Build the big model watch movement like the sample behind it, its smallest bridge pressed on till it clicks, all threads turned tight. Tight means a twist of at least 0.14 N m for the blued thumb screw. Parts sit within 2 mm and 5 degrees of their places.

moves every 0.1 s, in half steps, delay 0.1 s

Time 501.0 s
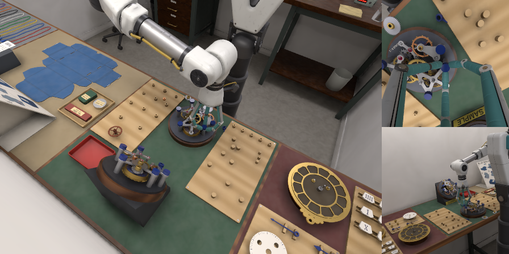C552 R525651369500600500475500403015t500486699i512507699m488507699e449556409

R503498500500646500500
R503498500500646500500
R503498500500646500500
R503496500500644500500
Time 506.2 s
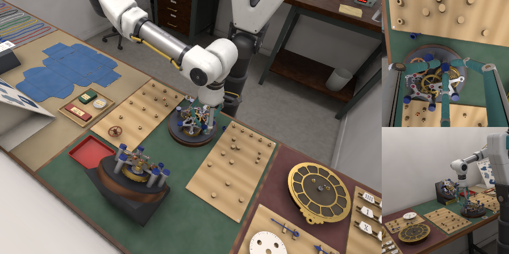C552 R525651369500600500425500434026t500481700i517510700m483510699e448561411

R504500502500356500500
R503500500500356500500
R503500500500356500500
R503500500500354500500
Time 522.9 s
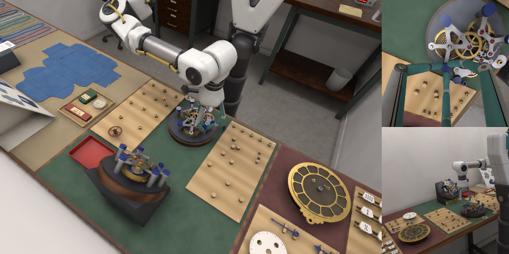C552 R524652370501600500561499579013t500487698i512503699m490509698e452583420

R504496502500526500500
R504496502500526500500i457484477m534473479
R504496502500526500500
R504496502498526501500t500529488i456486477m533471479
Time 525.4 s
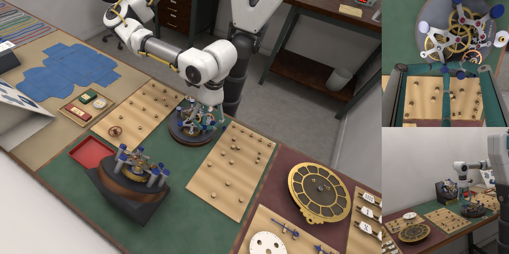C552 R525652370500600500588500548014t500486698i497512695m488507699e453587422

Rt500529488i496477495m534498486
Rt500526489i507482503m528512494
Rt500525490i506487503
Rt500523490i499492498
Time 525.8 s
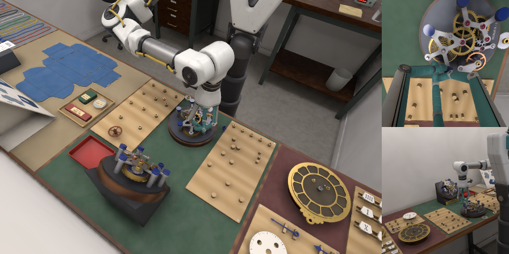C552 R522652369499600500588501548022t500498695i476492684m501475687e453587423

Ri497492496m525510493
Ri497493496m522503492
R522494509t500515493i505498501m515507496
R522492506t500498500i523508510m498517505
R522492506500500497500t500486504i537516514m483526511
Rt500484504i533517512m480527511
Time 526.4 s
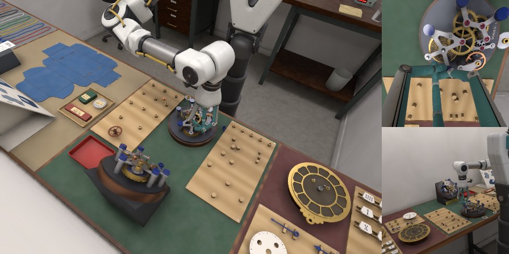C552 R522652369499600500588501548019t500496696i483493688m499475688e453587422

Rt500485503i528514509
Rt500493501i524514508m498514502
R500506503t500499500i523514508
R499504506t500503499i523515507
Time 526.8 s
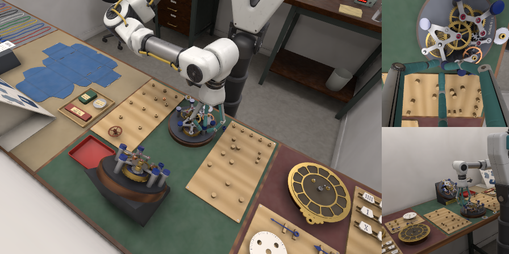C552 R525650369500600499588500548019t500478700i506502694m481503699e454587422

R498490507501498502500i523515507
R494474512501494502500t500503499i514509506m501499500
R479460531500480500500t500506498i490495498m508496497
R460456553500462500500t500516494i468481489m521488491
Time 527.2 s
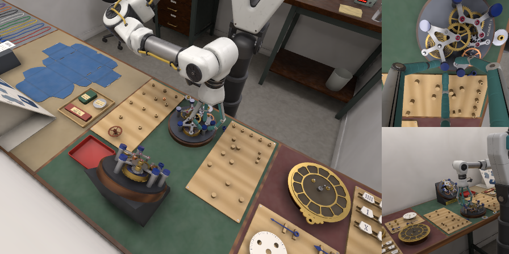C552 R525649370500600500587500548033t500481699i527516702m484509699e453586422

R441468581500446500500t500500501i496498499m499501501
R426480597500436500500i503501501m494503503
R420492609500430500500i508505504m490506505
R417500612500428500500
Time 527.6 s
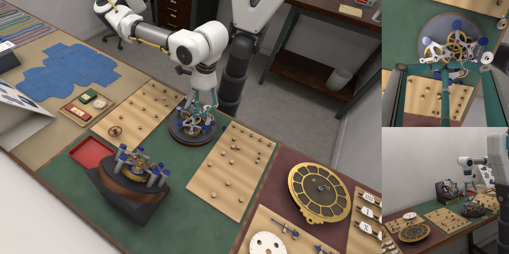C552 R517644380501600499573500568015t500485699i513508698m489506698e444581431

R420510612501426502500
R421520611501426502500m499501500
R421532608501426502500
R423544604501426502500
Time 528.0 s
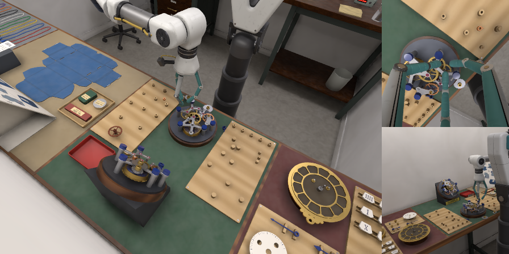C552 R503645397501600499542501591021t500483699i515508700m486508700e432574451

R430550596501430502500
R437552586500436500500
R451544571500448500500
R461534555500458500500
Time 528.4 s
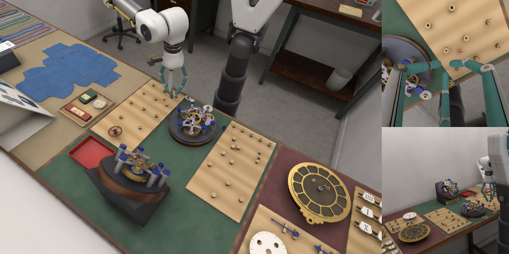C552 R491653413500600500505500600021t500483699i515508700m485509700e427568472

R477522535
R489510519501486502500
hold
hold
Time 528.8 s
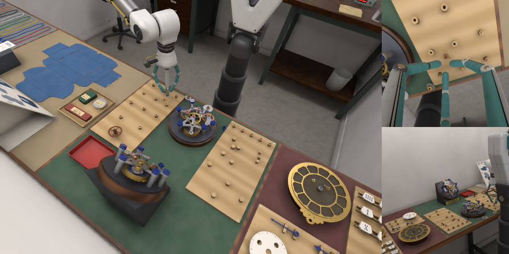C552 R486657420501600500487500599021t500483699i515508700m485509700e426564482

hold
R498506497500500500500
R492514493
R487520490
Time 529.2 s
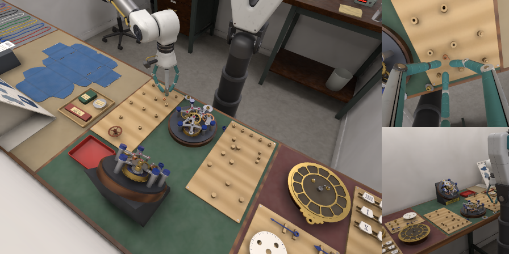C552 R486658420500600500486500599021t500483699i515508700m485509700e426564482

R486522488
R491524492
R496526495
R502526499
